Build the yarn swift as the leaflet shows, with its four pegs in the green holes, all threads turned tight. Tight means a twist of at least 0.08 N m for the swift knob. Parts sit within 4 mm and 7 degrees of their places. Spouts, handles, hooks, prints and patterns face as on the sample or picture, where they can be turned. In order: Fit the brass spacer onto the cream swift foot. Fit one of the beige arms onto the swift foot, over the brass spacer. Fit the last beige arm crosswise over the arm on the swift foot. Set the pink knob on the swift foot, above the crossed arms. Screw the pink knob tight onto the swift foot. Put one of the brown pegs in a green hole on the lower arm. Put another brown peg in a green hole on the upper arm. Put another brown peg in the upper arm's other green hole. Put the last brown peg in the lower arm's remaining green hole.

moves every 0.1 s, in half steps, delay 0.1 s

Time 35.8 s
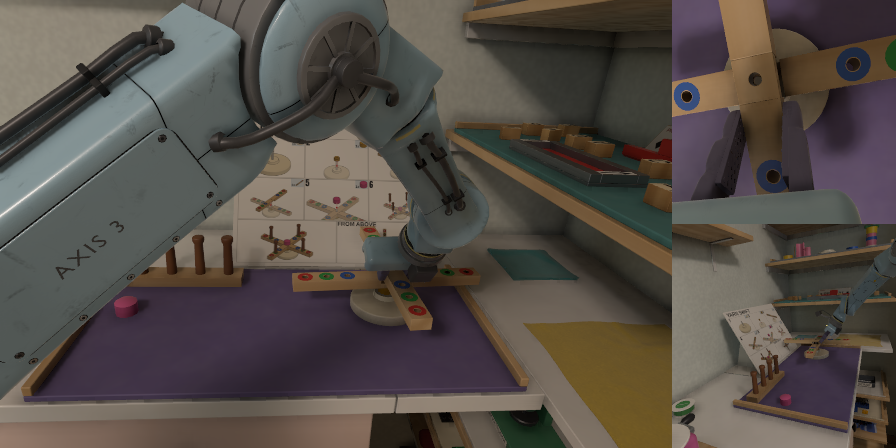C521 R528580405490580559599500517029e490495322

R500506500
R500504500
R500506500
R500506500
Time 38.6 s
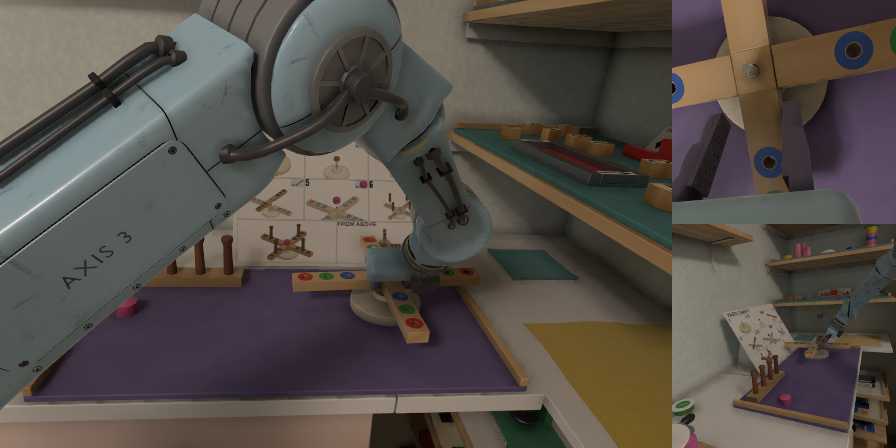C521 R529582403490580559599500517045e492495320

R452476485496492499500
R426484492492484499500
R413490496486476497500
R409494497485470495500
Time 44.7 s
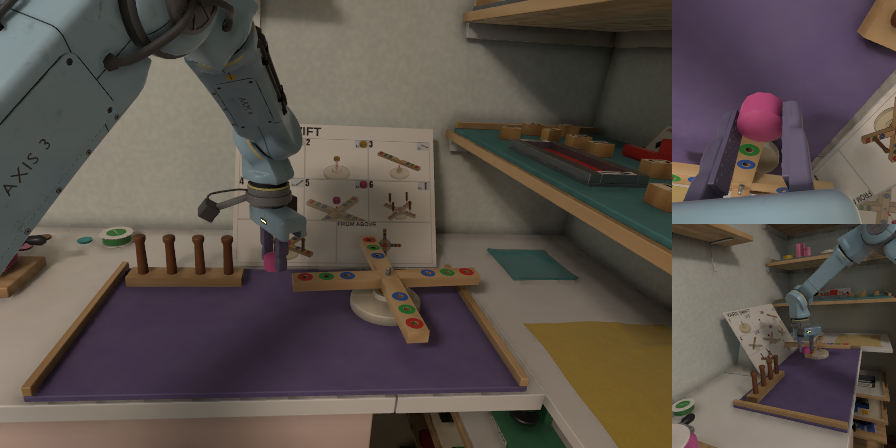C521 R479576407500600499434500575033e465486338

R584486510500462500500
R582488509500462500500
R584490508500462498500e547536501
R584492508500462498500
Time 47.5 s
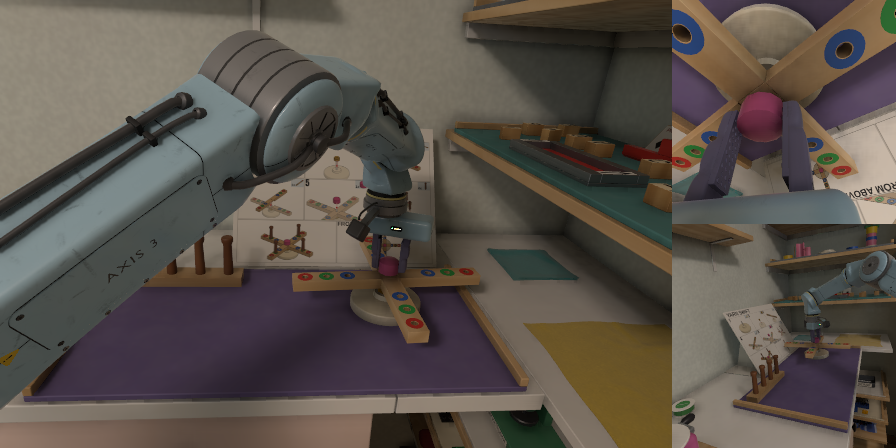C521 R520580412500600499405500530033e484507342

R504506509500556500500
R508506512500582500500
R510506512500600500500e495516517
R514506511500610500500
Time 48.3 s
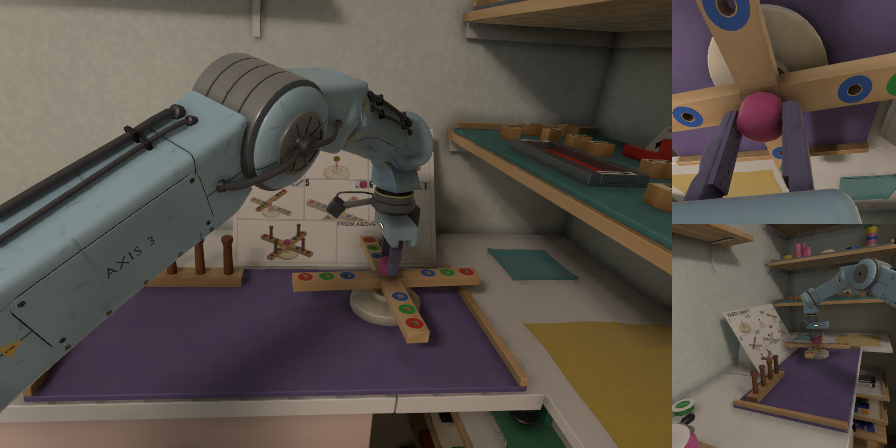C521 R524580415499600499504501600033e480512349

R515504495502608500500
R512504492500606500500e498498500
R510504490500606502500
R507504487502608502500
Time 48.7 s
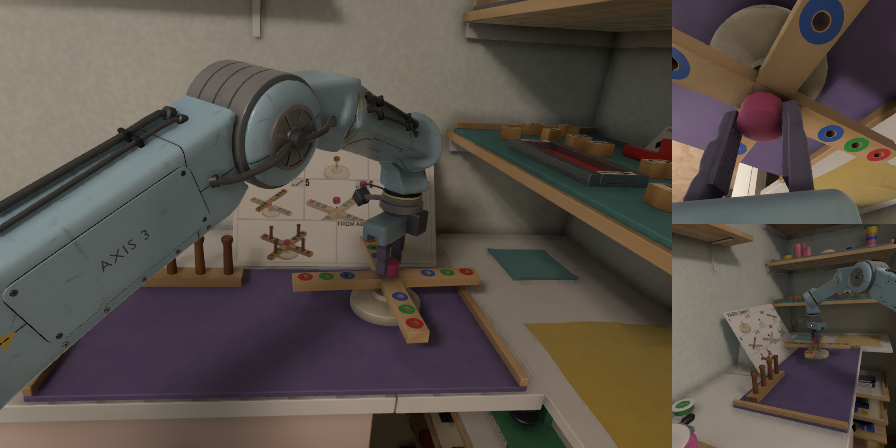C521 R527580413499600500574501567033e480511349

R505504487500608500500
R501504486500608502500
R497504485500606502500
R494504487500606502500
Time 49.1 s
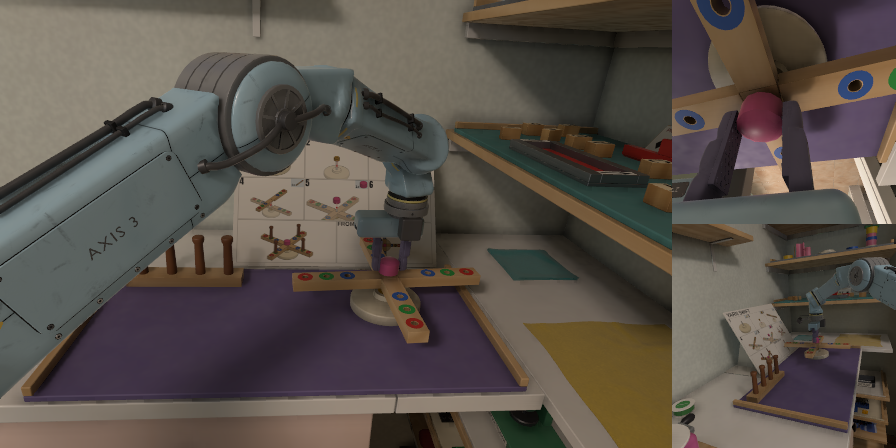C521 R528580410500600501600500493033e476508350

R492504488500592502500
R491504492500572502500
R493504497500542502500
hold
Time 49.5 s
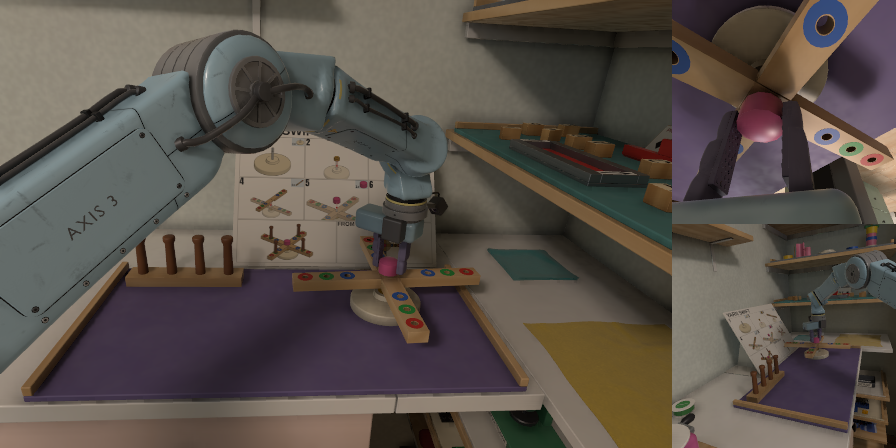C521 R527580408501600501577500437033e472506351

hold
R500500500500500500500
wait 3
R500500500500500500510
R500500500500500500509
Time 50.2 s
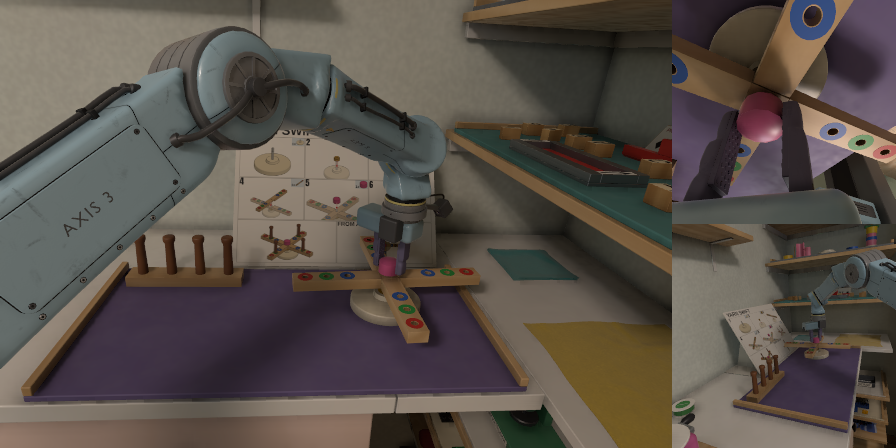C521 R527580408501600501575500434033e471506352

hold
hold
R500500502500498500500
R502502502500480502500
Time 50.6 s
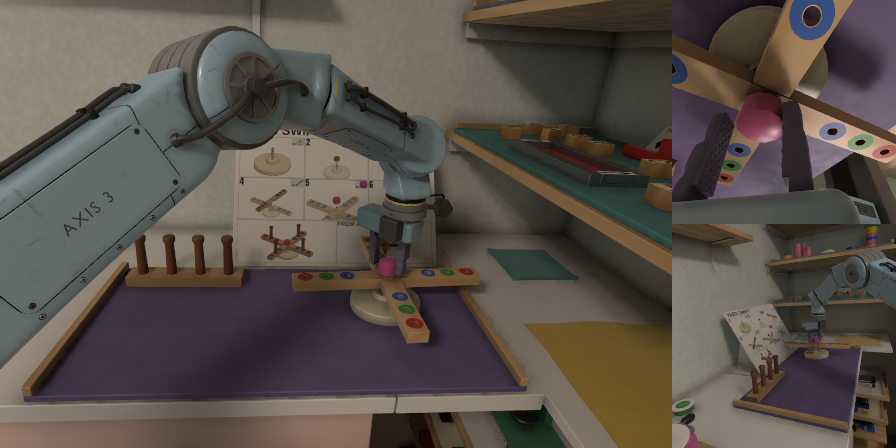C521 R527580408501600501575500434042e471506352

R505502505500456502500
R506504509500428500500
R506502513500406500500
R503500517500398500500
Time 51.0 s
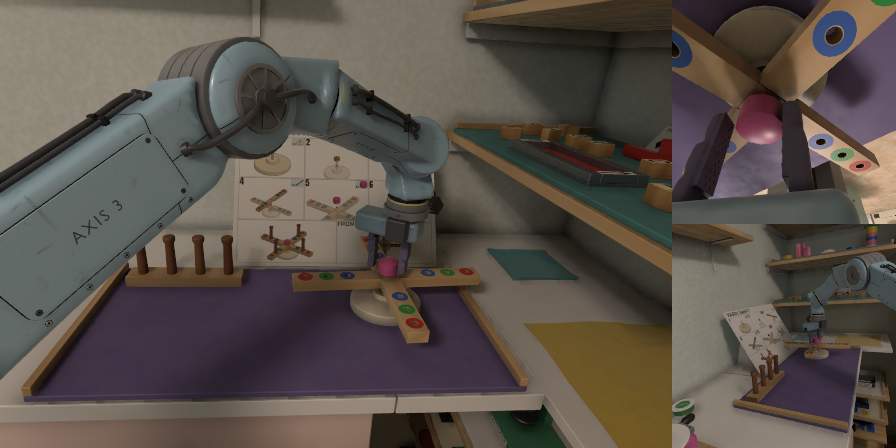C521 R528581409500600501595500470042e475508351

R501500516500396500500
R497500516500394498500
R493500515500394498500
R489500514500394500500e515512497
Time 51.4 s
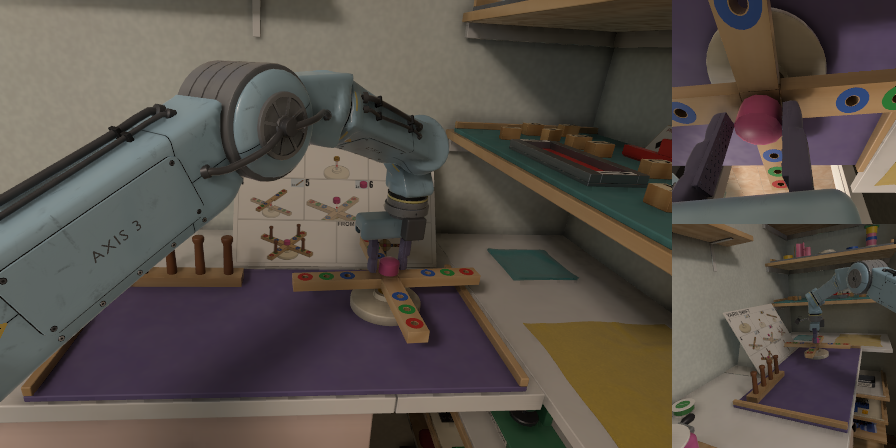C521 R528580413499600501588500547042e478512351

R488500512500392500500e513508494
R486500508500390498500e509500496
R483500505498390498500e505496495
R481500503498390500500
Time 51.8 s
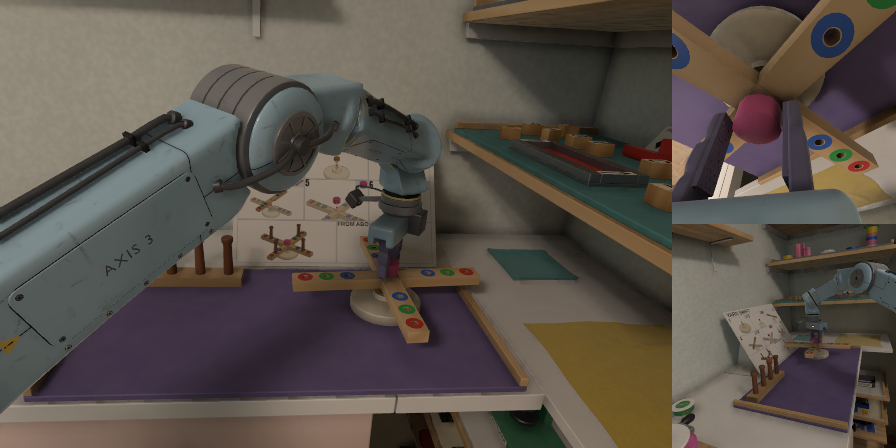C521 R525580415499600500526500597042e480512349

R482500499500390500500
R483500495500390500500
R483500491500388500500
R486502487500390500500
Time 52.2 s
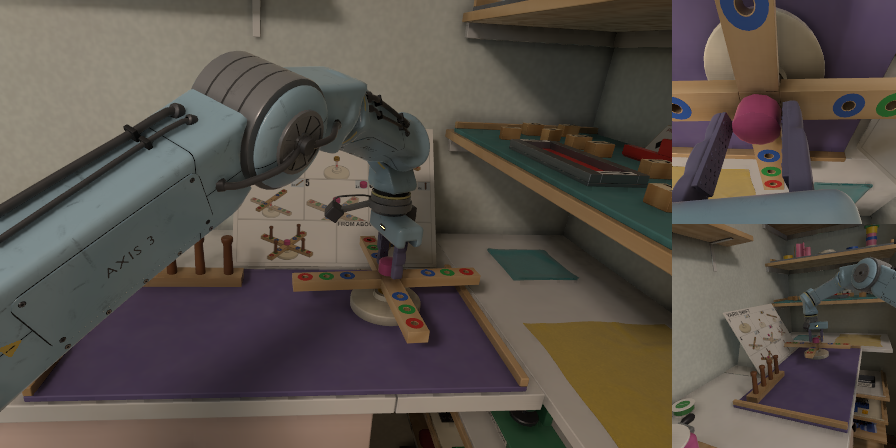C521 R521580415500600499455501589042e481510347

R491500484500390498500
R493500484500388498500e517486473
R497500483500390500500e522492472
R501500482500394500500e521494473
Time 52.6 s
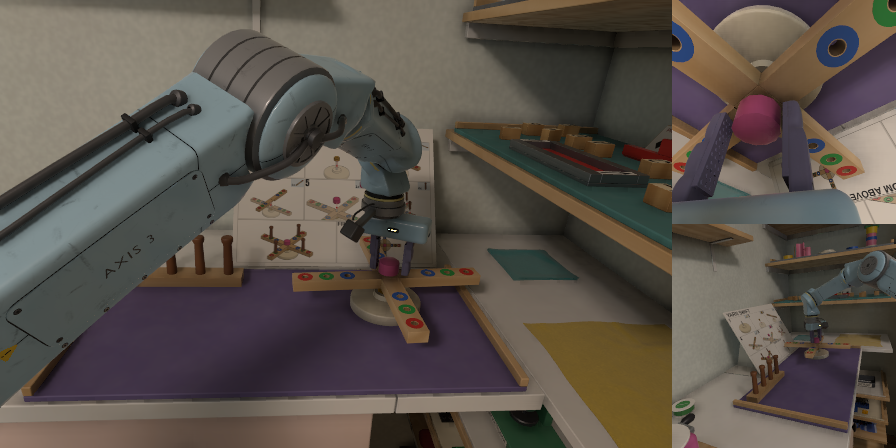C521 R519581412501600499401501515042e485506341

R503500482500396500500e519494475
R505500485500396500500e519498477
R509500485500398500500e518502479
R512500488500402500500e520506481
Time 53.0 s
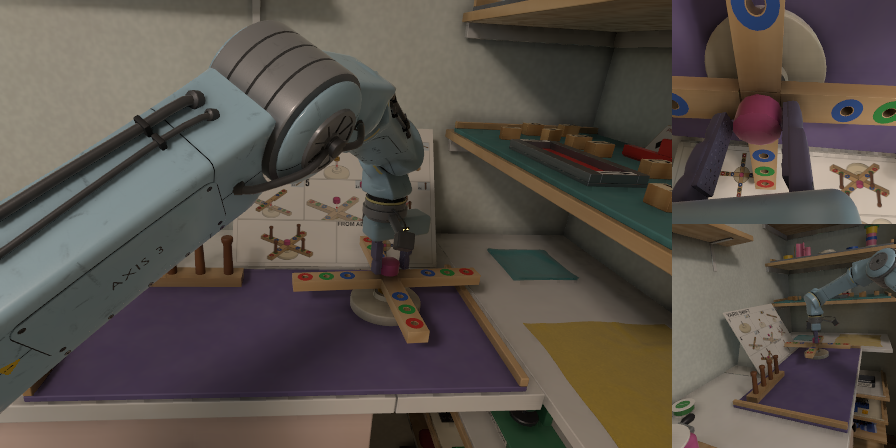C521 R520580408501600500419500441042e489506336

R514500490500402500500e524512480
R516502493500402500500e524516482
R515502495500404500500e523520484
R514500499500408500500e529530485
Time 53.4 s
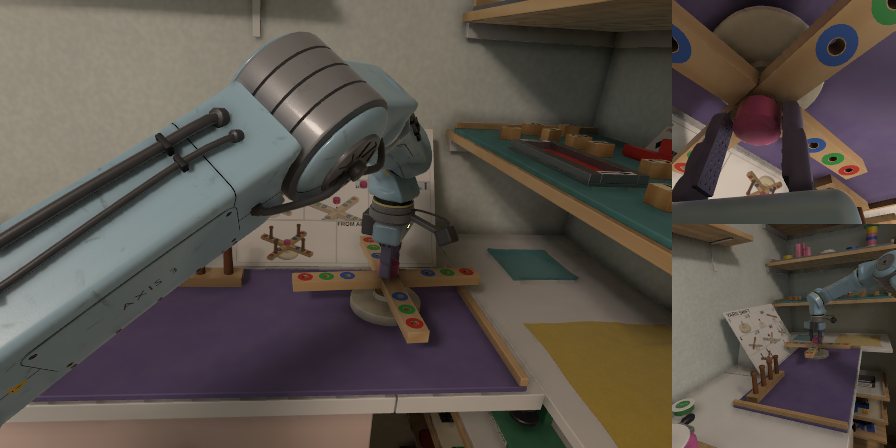C521 R523581406501600500480500402042e494509332

R514500503500422500500e522526492
R509502506500442500486e508516500
R501500504500470500500
hold
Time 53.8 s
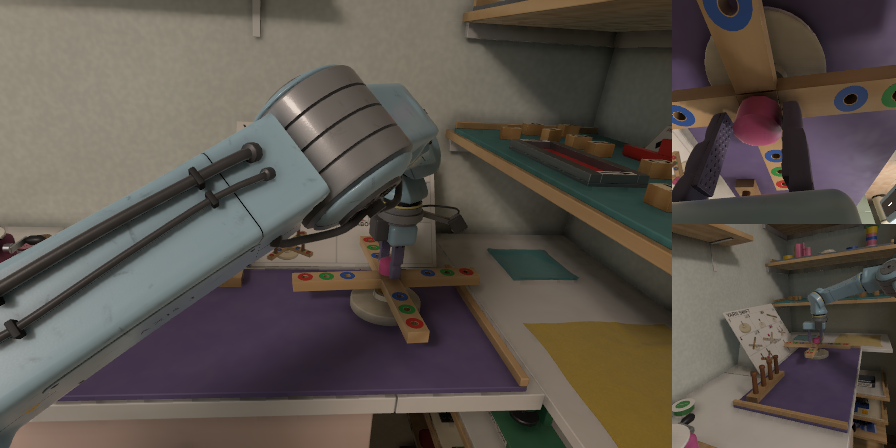C521 R525581407501600501532500405038e497513332

hold
hold
R500500498500502500494
R500500498500512500500
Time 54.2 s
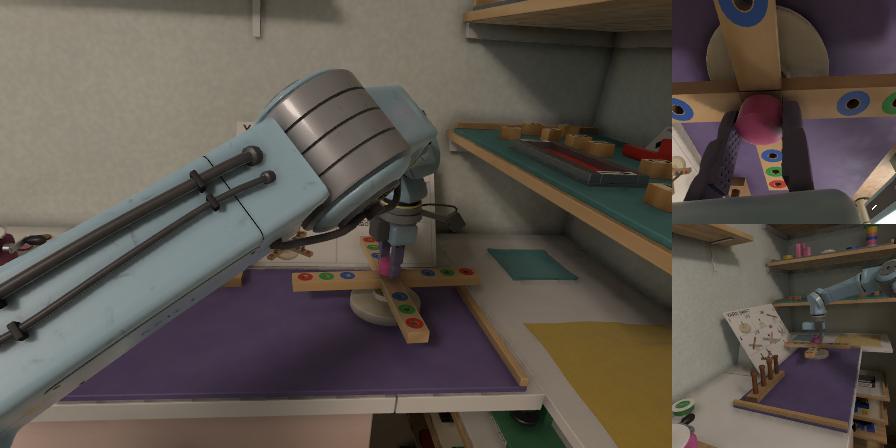C521 R525581407500600501533500406033e497513332

R496500497500536500500
R493500497500562500500
R488500500500586500500e466466516
R486500501500602500500e443452532
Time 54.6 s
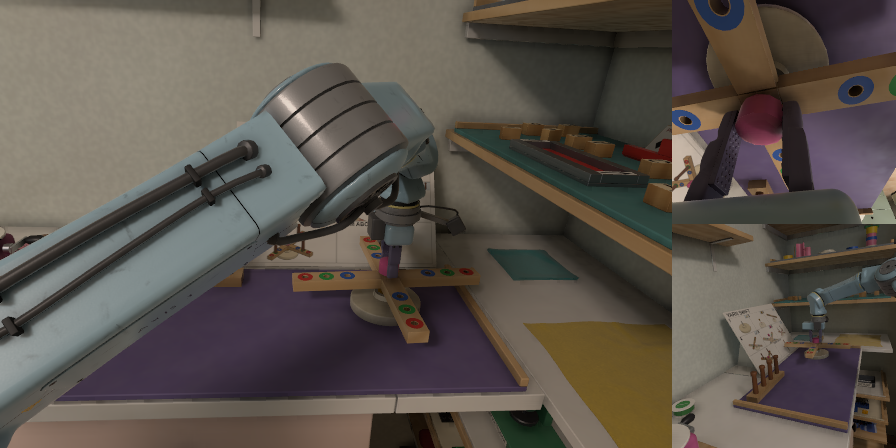C521 R523581407500600500501500400033e494510333

R487498506500606500500e449464531
R486498508500606500500
R488498510500604498500
R490498512500604500500
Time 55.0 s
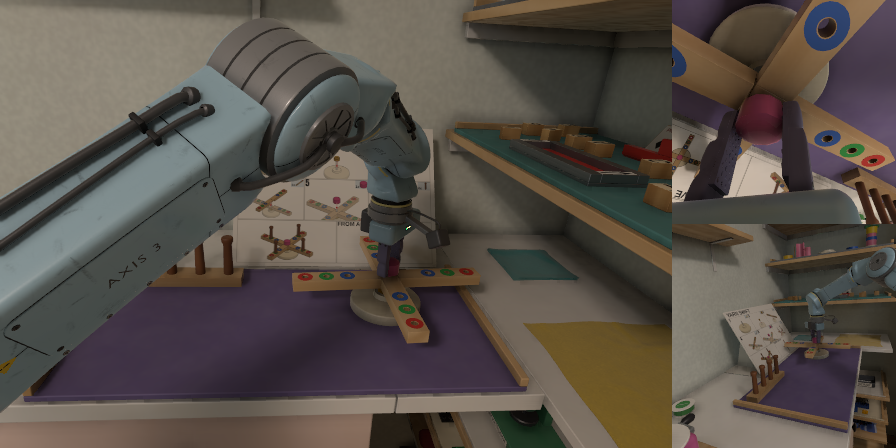C521 R521581408501600500430500429033e485504339

R493498513500606500500
R495498515500610500500
R497498516500612500500
R501498516500610500500
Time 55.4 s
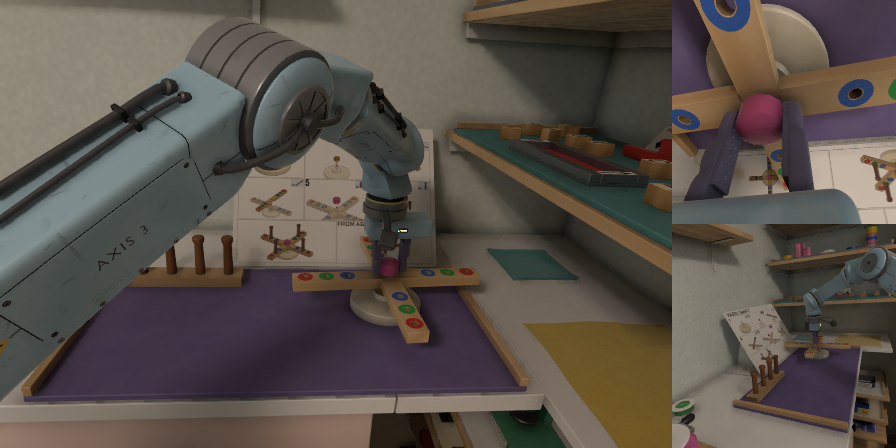C521 R520581411501600499400501502033e480505344

R503498517500612500500
R507498516502614500500
R510498514502614500500e493518517
R512498510500616500500e495518515
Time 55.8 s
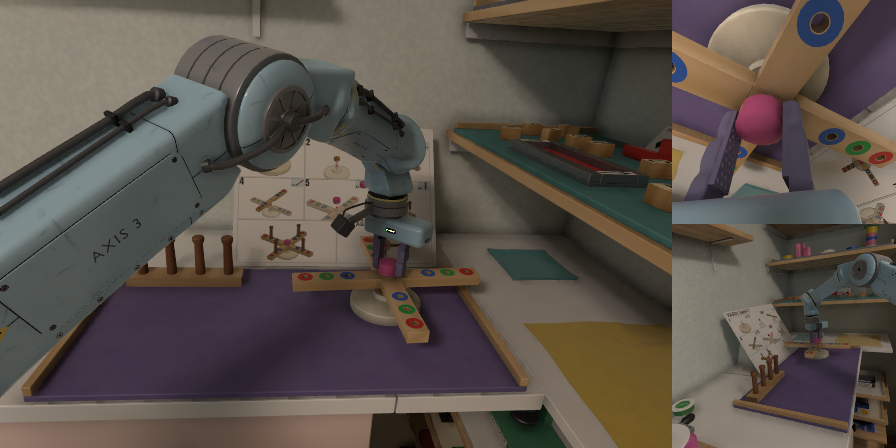C521 R521581414500600499436501577033e477509349

R513498508502616502500
R513498505502612502500
R514498503502612500500
R513498498502610500500
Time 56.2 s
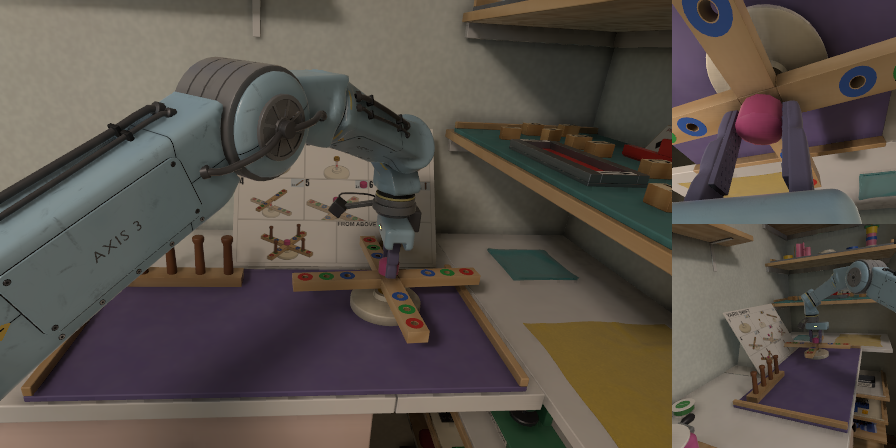C521 R524581415499600499516501599033e476511352

R511498496502612500500
R509498494500612500500
R506498491502612502500
R504498491502612500500
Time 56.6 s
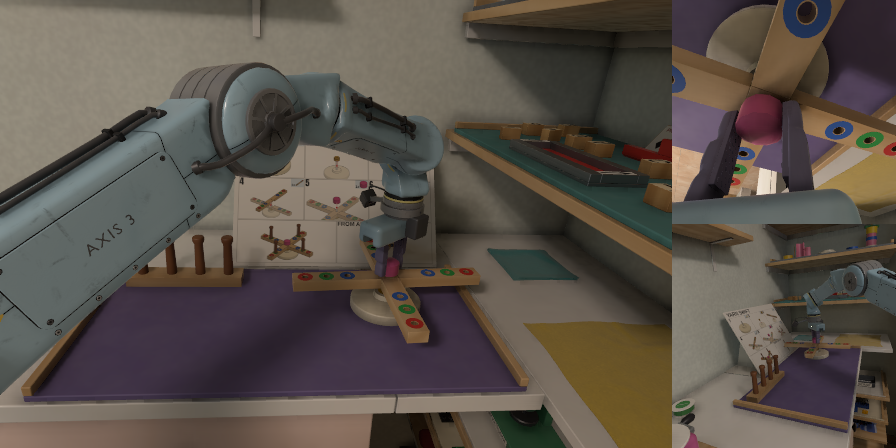C521 R527581413499600500578501562033e474512354

R500498488500612502500
R496498489500612502500
R494498489502610502500
R491498492502594502500e481490505
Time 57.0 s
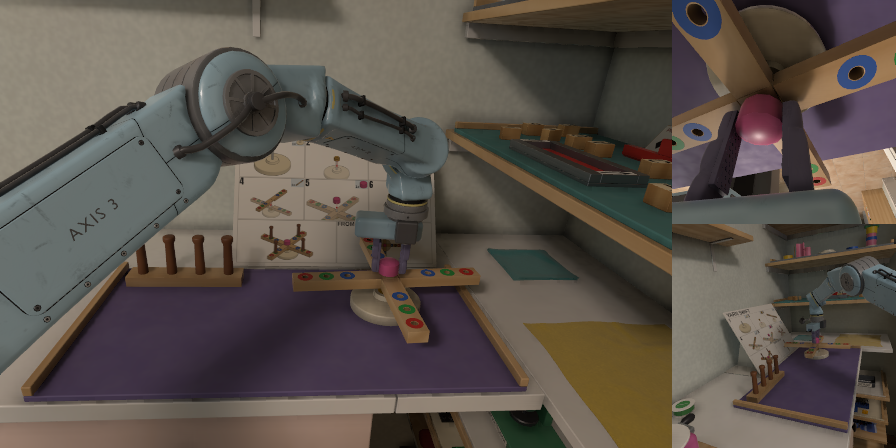C521 R528581409500600500597500474033e469509356

R493498495502572502500e485492503
R494498499502542502500e491496502
hold
hold
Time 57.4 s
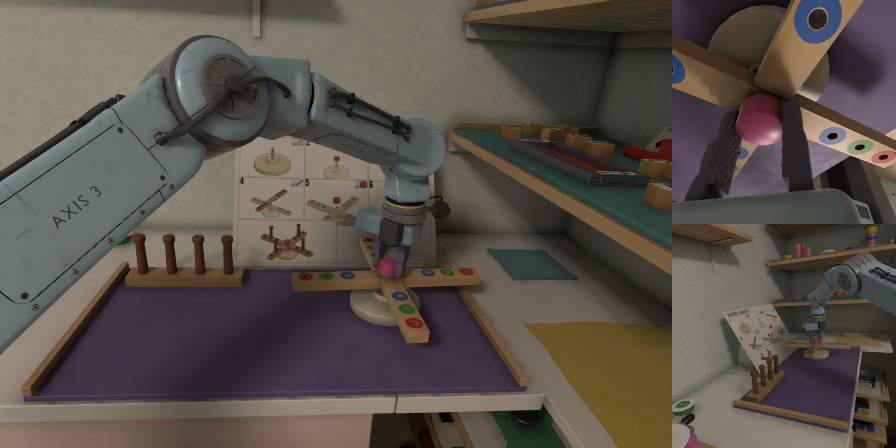C521 R527581408500600501576500434033e466508357

R500500500500500500500
hold
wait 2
R500500500500500500510
R500500500500500500509
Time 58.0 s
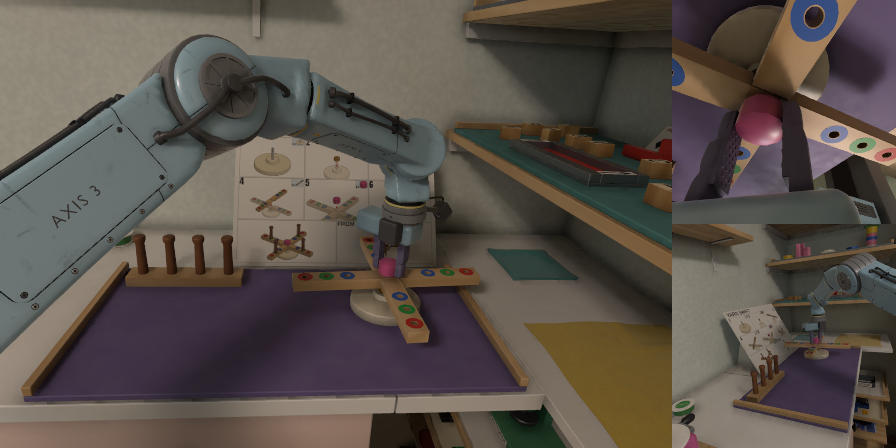C521 R527581408501600500575500434033e466508357

hold
hold
R500500502500498500500
R501500504502480500500
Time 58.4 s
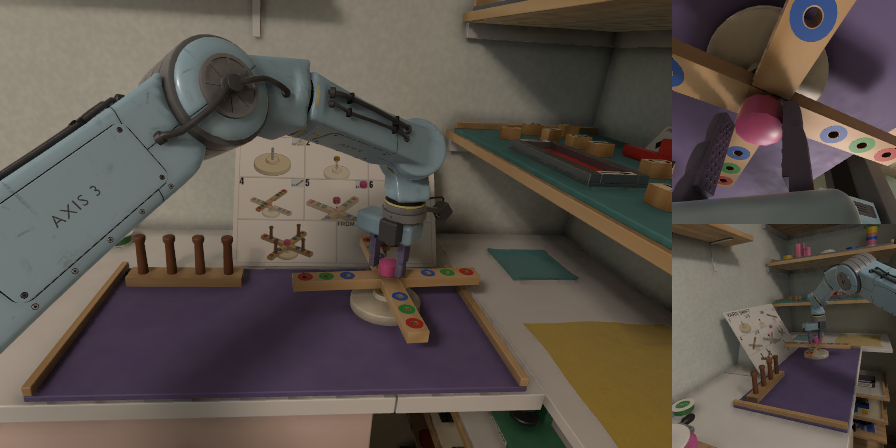C521 R527581408501600500576500434042e466508357

R505498507502454500500
R506498511500426500500
R505498515498404500500
R503500517500392500500
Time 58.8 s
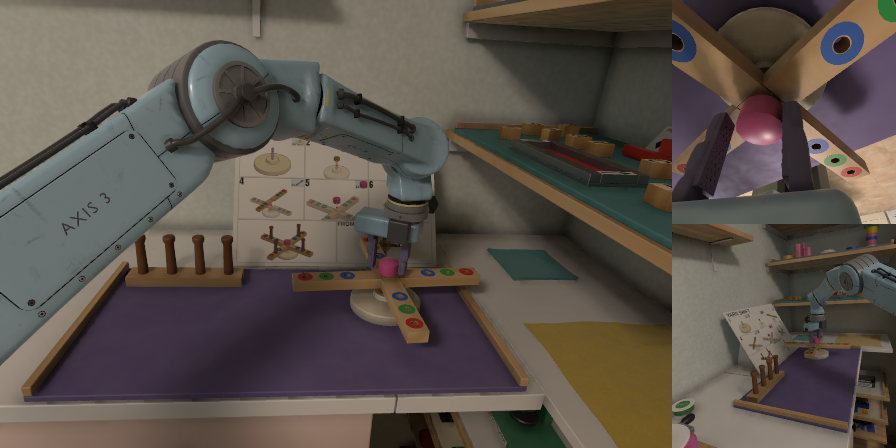C521 R528581410500600501598500481042e470510355

R499500516500390500500
R495500517500388498500
R493502517500390498500
R490500512498390500500
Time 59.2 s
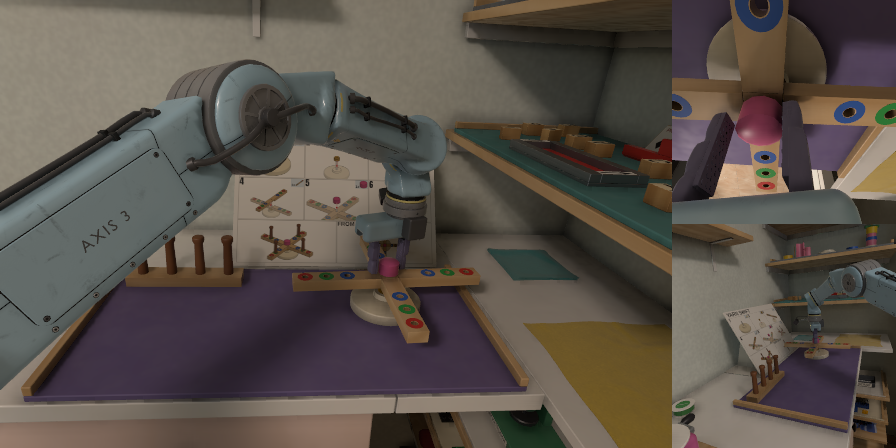C521 R527581413499600501586500551042e474512354

R488500510498390500500
R484500509500390500500
R481500505500388500500
R482500501500388498500e509484483
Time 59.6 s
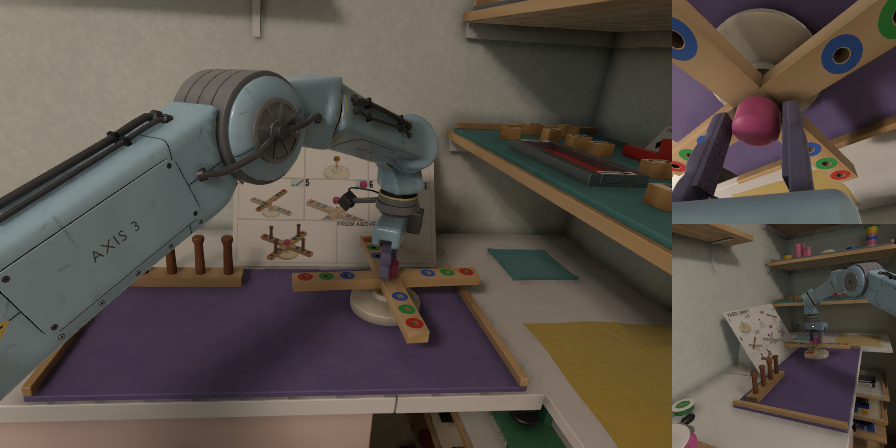C521 R524581416499600499509501600042e476512353

R483500495500386498500
R483500493500384500500
R484500489500384500500
R488500486500384498500
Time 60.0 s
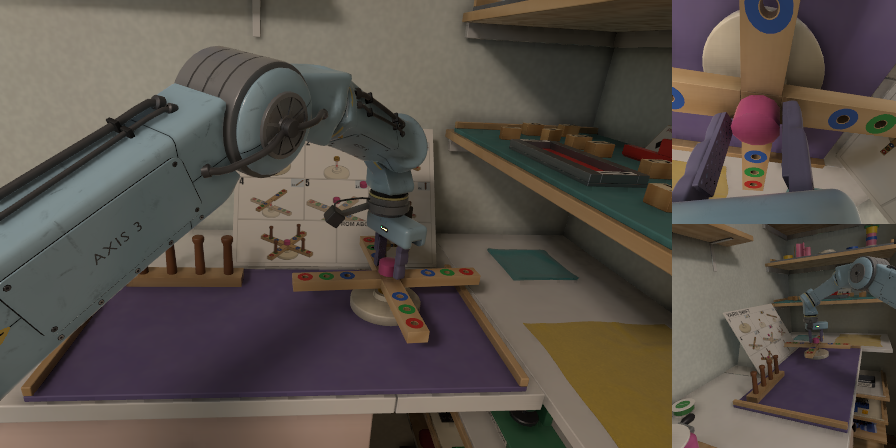C521 R520581414499600499430500572042e478508348

R493500484500386498500
R493500484500390500500
R497500481498390500500
R504500480500390498500
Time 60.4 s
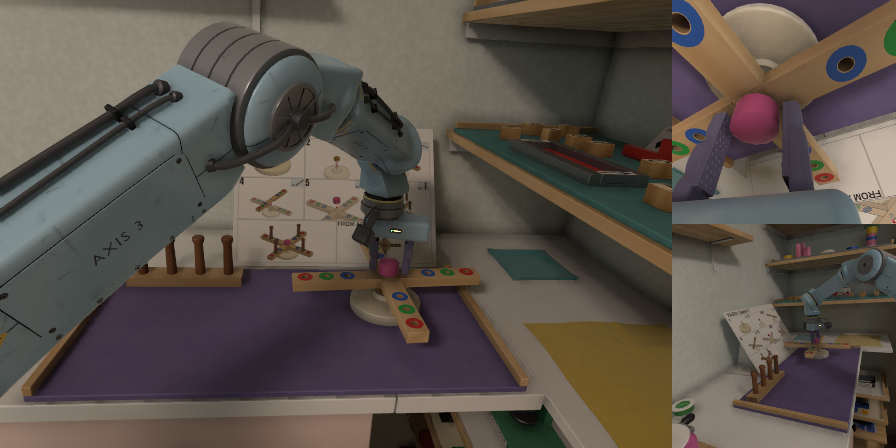C521 R519581411500600499400500494042e481504343

R505500483500392498500e526494470
R509500483500394500500
R513500486500398500500
R514500490500398500500
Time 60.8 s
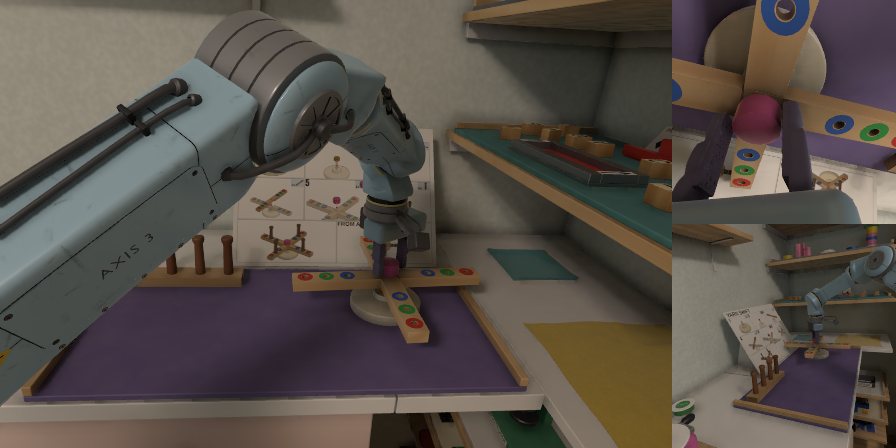C521 R520581407501600500428500431042e485504339

R514500492500400500500
R515502495500402500500e525516484
R515502497500406500500e537528478
R514500503500418500500e536532482
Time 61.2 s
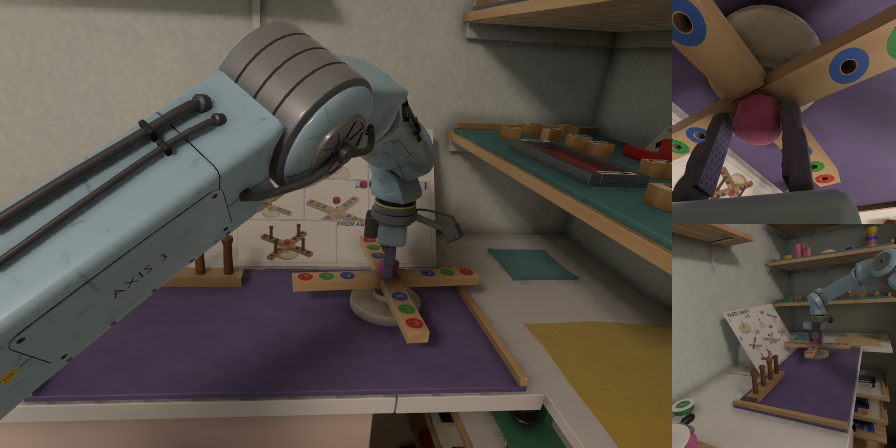C521 R523581406501600501503501400042e492508334

R511500504500436500487e522524494
R503500505500466500500
hold
R500500500500498500500
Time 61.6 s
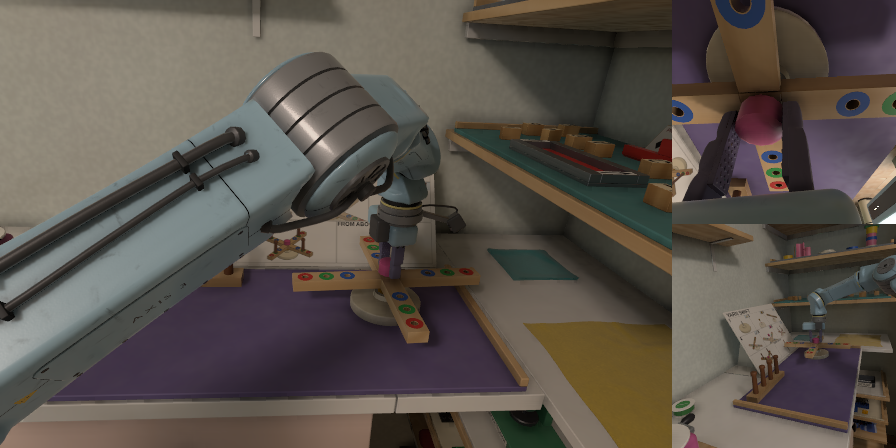C521 R525581407501600501532501405033e495511333

R500500498500500500500
R500500498500502500495
R500500498500508500500
R496500497500528500500
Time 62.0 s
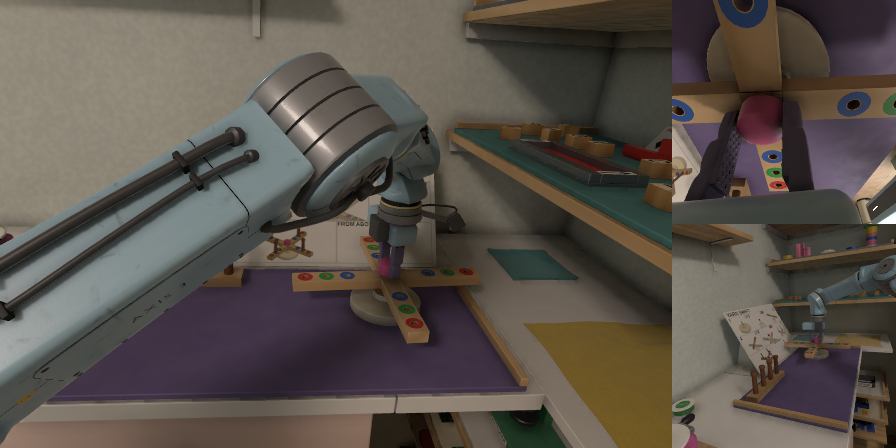C521 R525581407501600501531501405032e494511333

R493500497500554500500
R488500498500578500500e480478508
R486500499500594500500e475478512
R485500503500600500500
